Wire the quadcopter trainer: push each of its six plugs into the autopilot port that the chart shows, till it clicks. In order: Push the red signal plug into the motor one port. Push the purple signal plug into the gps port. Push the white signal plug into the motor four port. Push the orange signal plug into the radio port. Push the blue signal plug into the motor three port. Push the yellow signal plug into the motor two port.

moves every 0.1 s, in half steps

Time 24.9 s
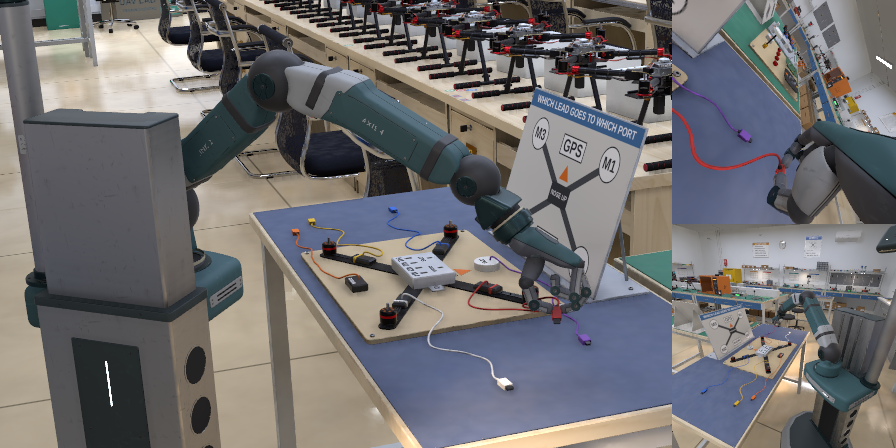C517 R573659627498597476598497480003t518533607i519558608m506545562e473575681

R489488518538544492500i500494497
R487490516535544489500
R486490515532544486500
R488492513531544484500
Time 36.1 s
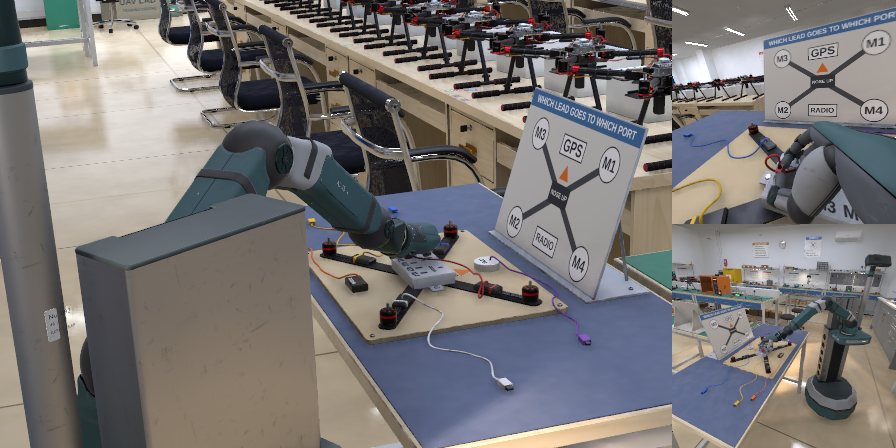C517 R524666724484566574596494526003t518533607i519557608m506545563e467589612

Rt499508495i501489493
Rt500509494i499488492
Rt500504497i499495497
Rt500499500i500501500
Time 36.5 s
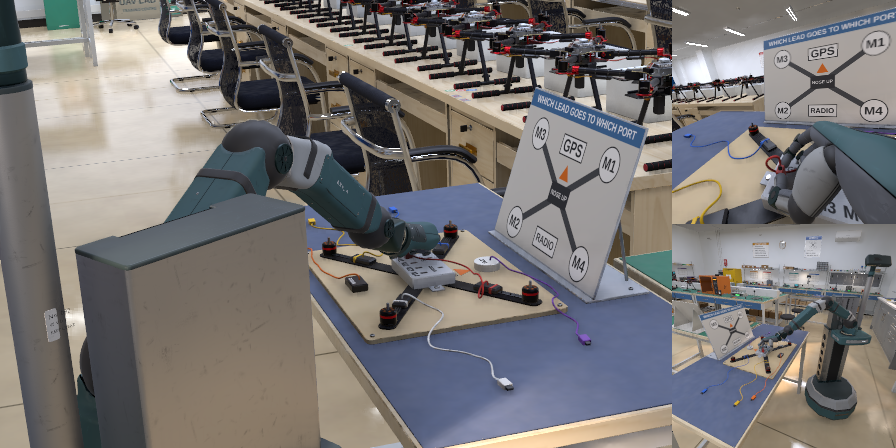C517 R525666724484566574596494526003t517533607i518557609m506545562e467589612

Rt501497501i504501500
Rt500495501i503503500
hold
Rt500499499i500504500m500499502
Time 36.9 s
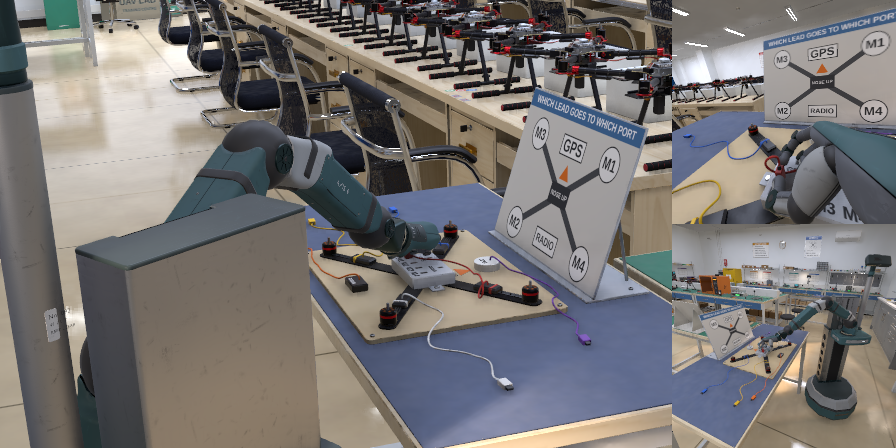C517 R525666724484566574596494526009t517529608i523560609m506545562e467589612

Rt500502499i498503500m500498507
Ri497502499m500498508
R500490500i497501499m500499507
R500476500t500499499i498502499m500500506
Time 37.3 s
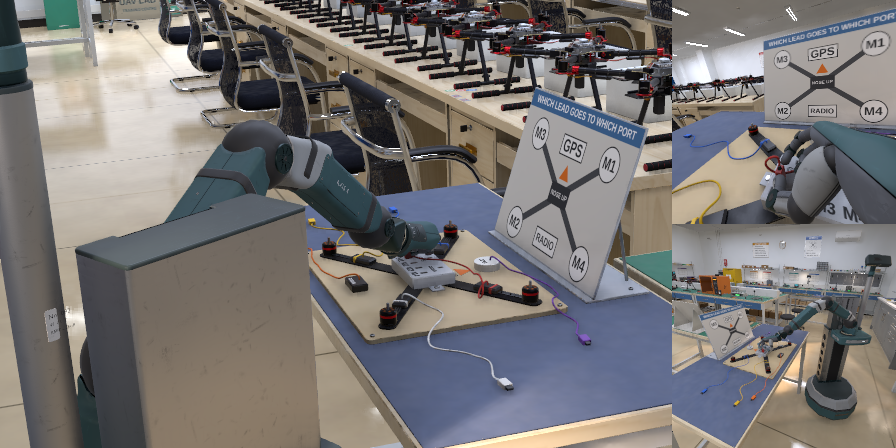C517 R525665724484566574596494526007t517530607i520563608m506543570e467588611

R499462498t500497500i498504500
R499454498t500497500
R503444497497500500500m500500501
R506436492493498498500i499501500m500500501
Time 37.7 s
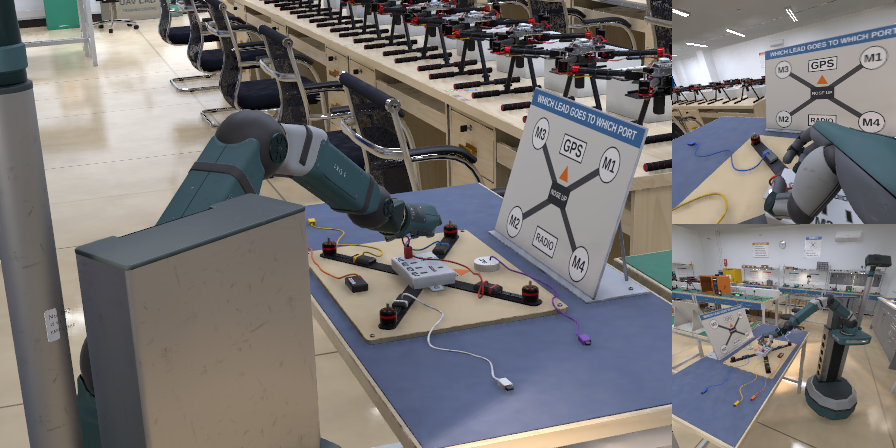C517 R525656723484566573596494526012t517528607i518566608m506543573e465584609

R522446473477492491500
R539468451457486487500
R549484440449478483500
R549490440448472479500
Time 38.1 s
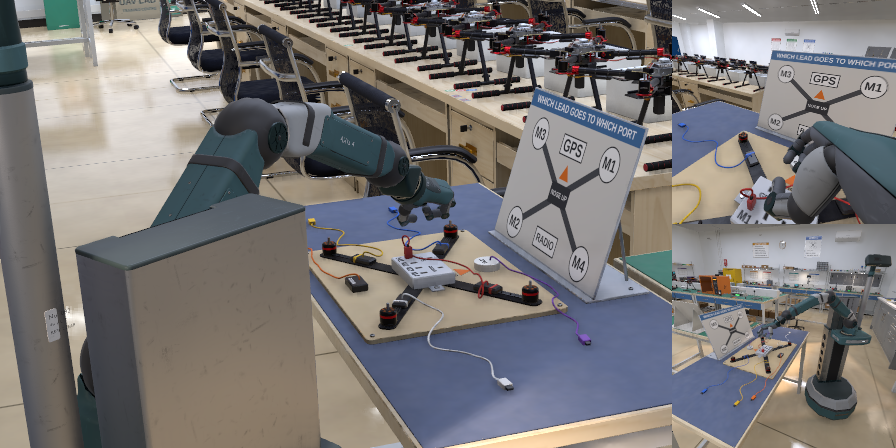C517 R532648714485584552593494537013t517527607i517567608m506543574e467579604

R547494441452466478500
R546496443455464475500
R542496448459460474500
R541498452464458473500
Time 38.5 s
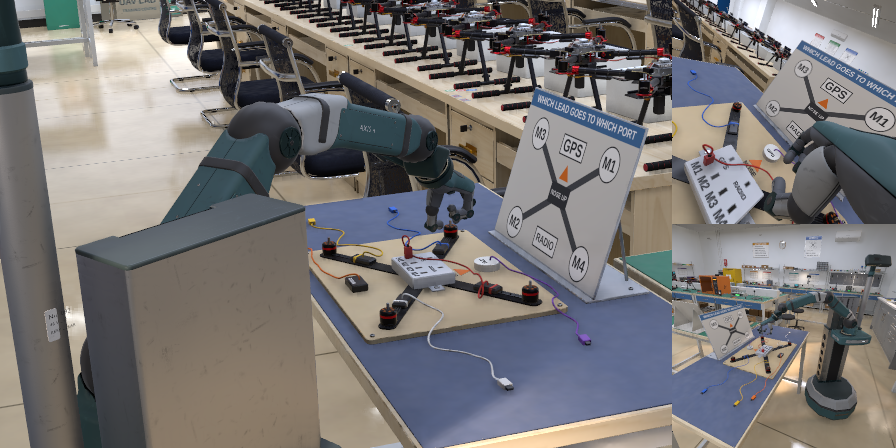C517 R542648700492598517578495562013t517527607i517567608m506543574e471581602

R539500453468456469500
R538498452471454467500
R537498450473456465500
R538498449476456463500
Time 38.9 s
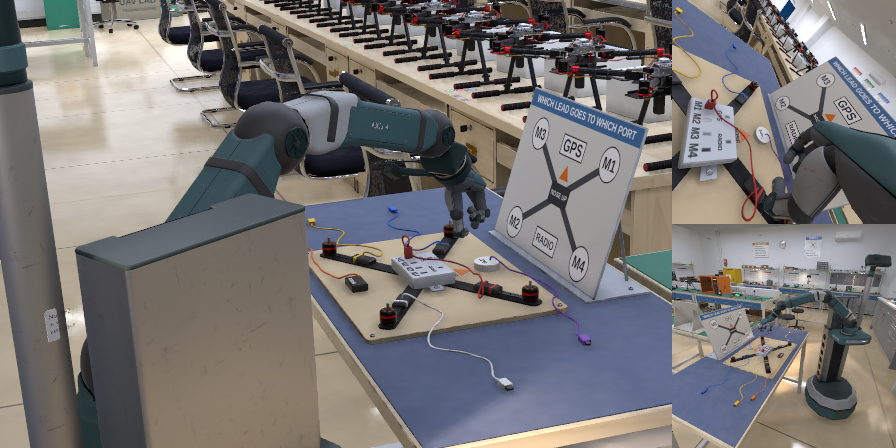C517 R550648689514599496552496585013t517527607i517567608m506543574e473580599

R541498449481458459500
R541500446482460455500
R543500442484464453500
R546500440487470451500
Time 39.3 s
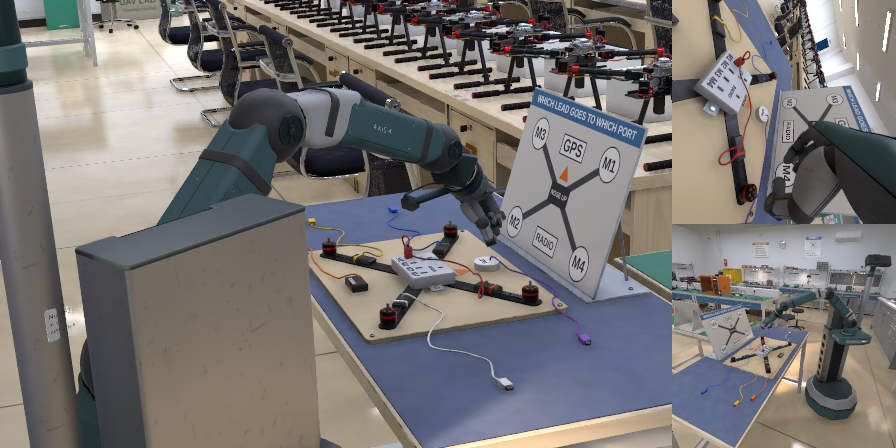C517 R560647678548588492523496597013t517527607i517567608m506543574e473574593

R541500444491476452500
R533500453492484460500
R522500471495492475500
R510500487
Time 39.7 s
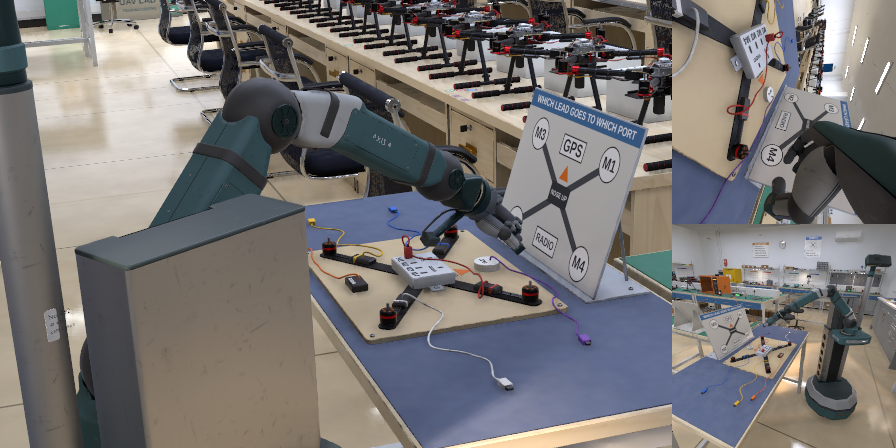C517 R568646669570571495510497600013t517527607i517567608m506543574e472570588

R503500495500500497500
hold
hold
hold
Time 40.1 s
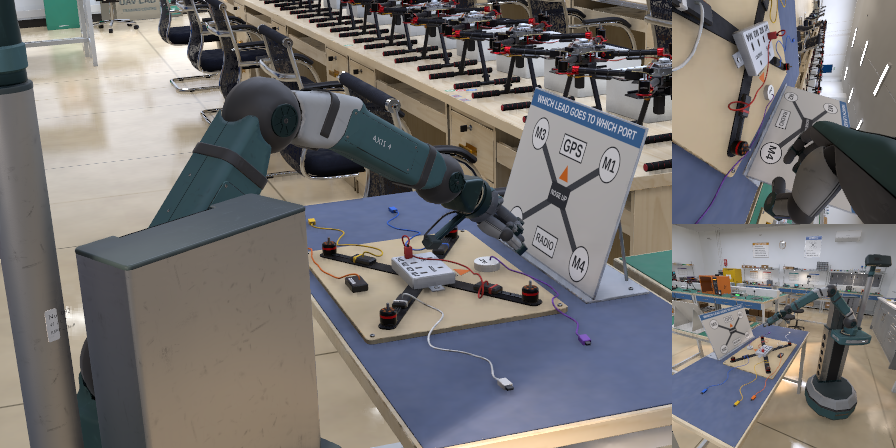C517 R569646668572569496509497600013t517527607i517567608m506543574e472570588

B502500498
B506500494
B512500490
B518500485
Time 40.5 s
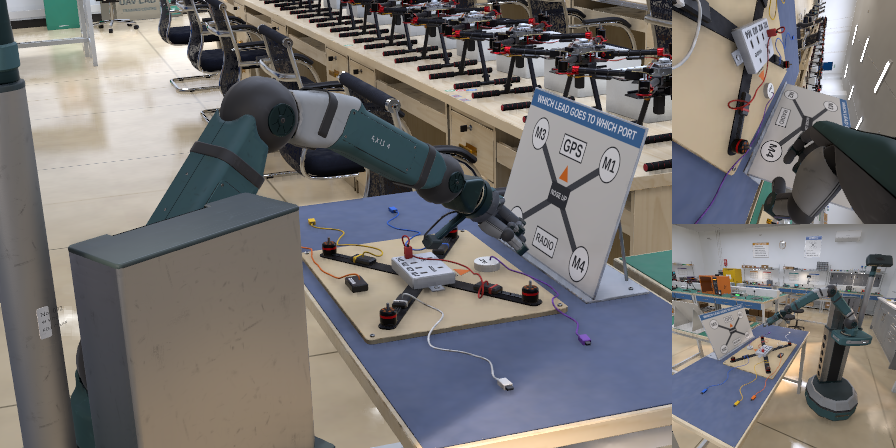C517 R569646667572569494511497599013t517527607i517567608m506543574e471570589

B524500480
R500500500 B530499475
B536499470
B541499467
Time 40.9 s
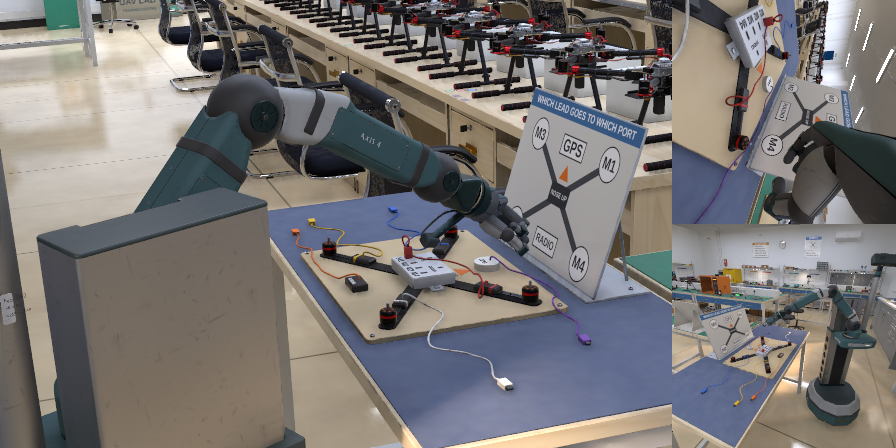C517 R570646666571569489518497598013t517527607i517567608m506543574e466570596

B545499463
R502500499 B549498457
B554498453
B558497451
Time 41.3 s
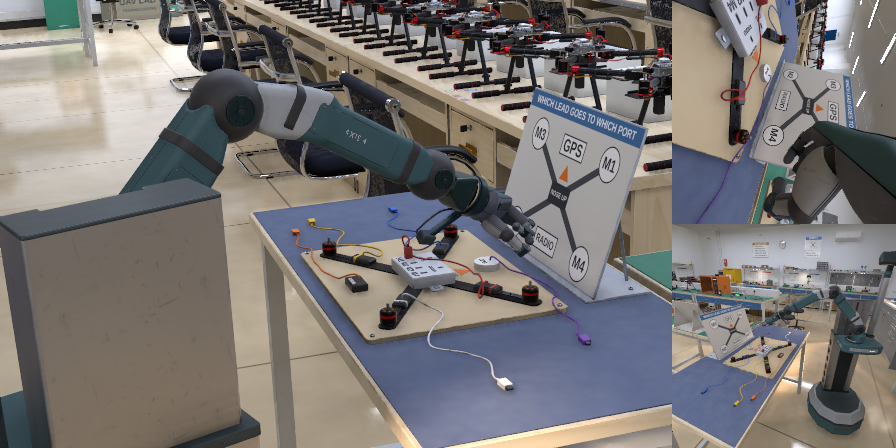C517 R571646665569569479532497595013t517527607i517567608m506543574e459570608

B561497448
B565497446
B568497444
B570496441
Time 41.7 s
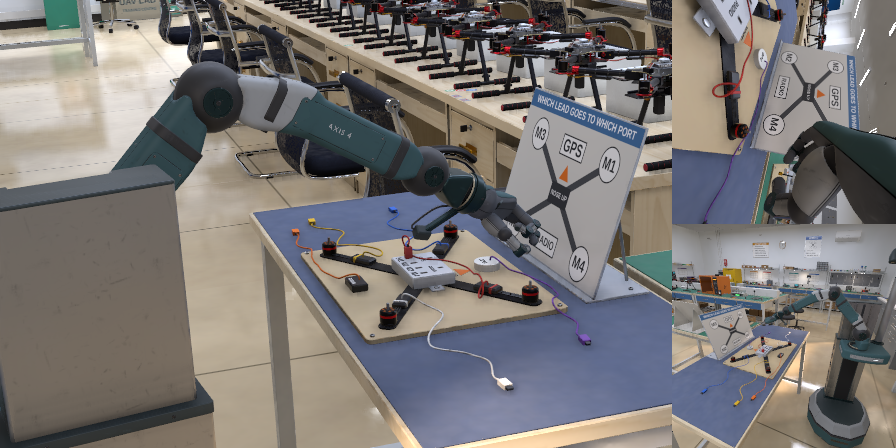C517 R572646663564569468547497588013t517527607i517567608m506543574e452570625

R502500499 B572496438
B572496439
B573495438
B574495437
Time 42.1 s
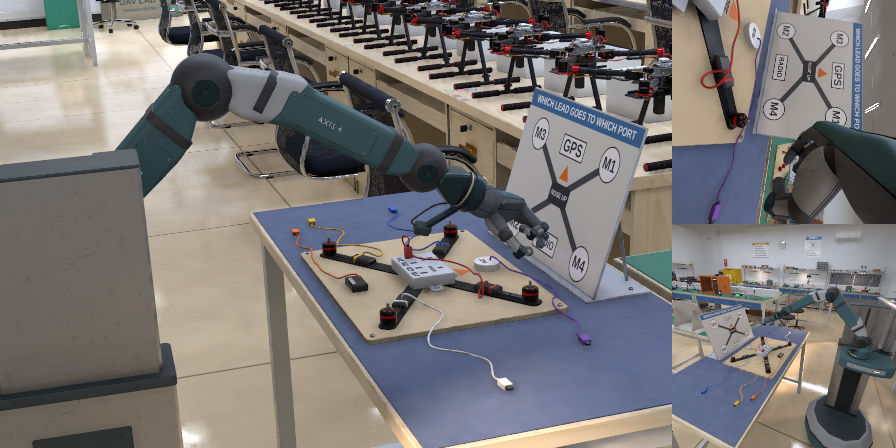C517 R573646659557569456564497577013t517527607i517567608m506543574e448570645

B574495439
B574496440
B573496440
B571496441
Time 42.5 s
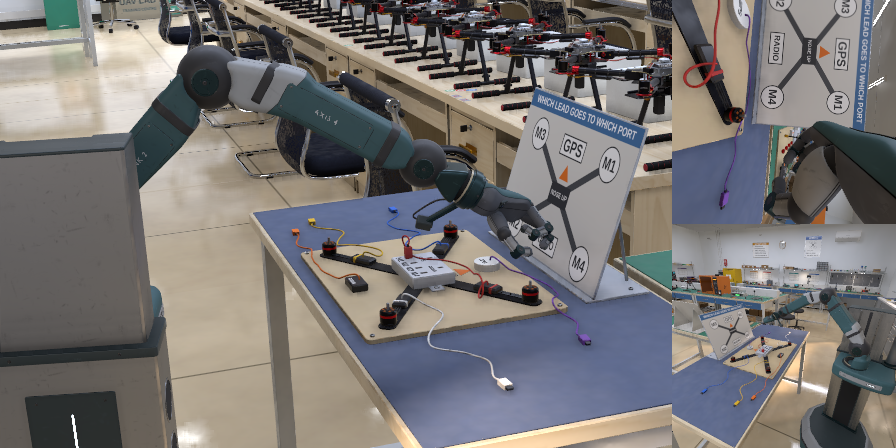C517 R573646658548569446577497564013t517527607i517567608m506543574e447570667

B569496441
B566496444
B563496447
B560496451
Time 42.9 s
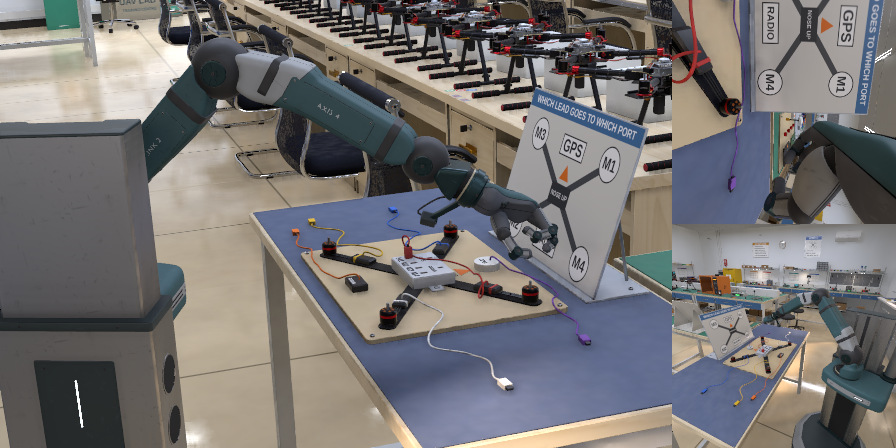C517 R572646655538569439587497550013t517527607i517567608m506543574e450570686

R500500500 B557497454
B553497458
B548497460
B543498464
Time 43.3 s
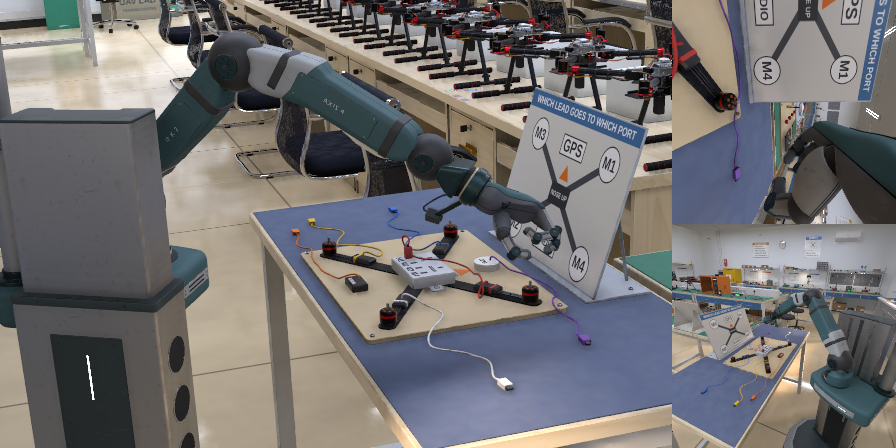C517 R572646653529569434592497538013t517527607i517567608m506543574e455570701

B538498470
B534498474
R500500500 B528499480
B522499486
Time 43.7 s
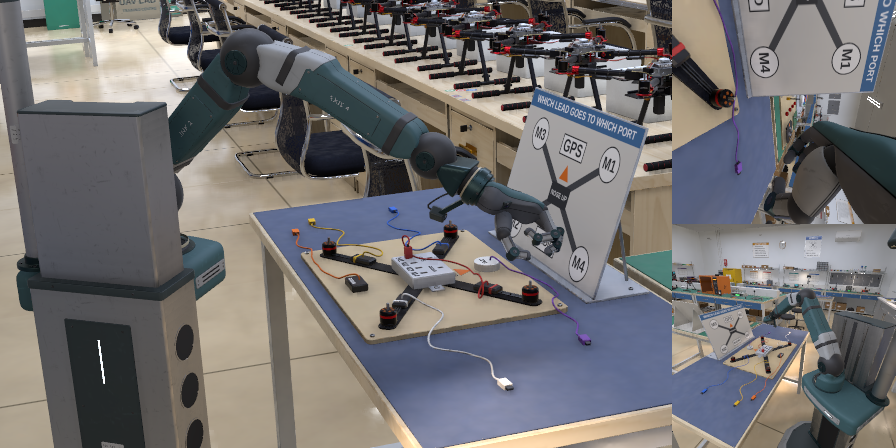C517 R571646652524569432595497531013t517527607i517567608m506543574e460570710

R501500502 B516499489
B511499493
B505499497
hold
